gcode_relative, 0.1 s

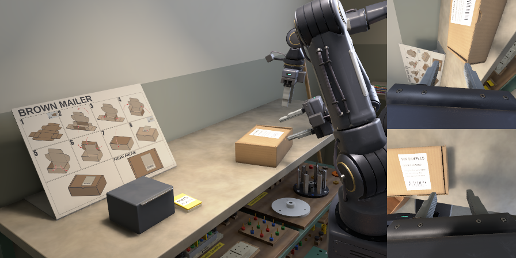R 426 -179 1012, 14 3 -99, 22 -97 0, 60. L 333 20 979, 88 20 -42, -41 -9 -91, 50. Base. Camera -99 1005 1297, 61 -74 -28, -78 -62 -5

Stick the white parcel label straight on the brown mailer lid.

T1 G91 G1 X0.8 Y1.7 Z0.4
